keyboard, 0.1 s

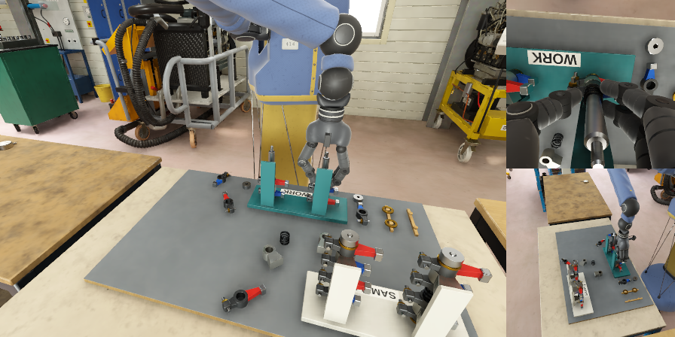R 190 403 626, 1 100 2, 96 0 -28, 22, tips 0 -23 177, 15 21 178, -15 22 179. Base. Camera 525, -1 51 86, 100 1 0

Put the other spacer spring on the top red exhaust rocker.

> r11 z5 thumb 0 -5 0 index 0 4 0 middle 0 4 -1
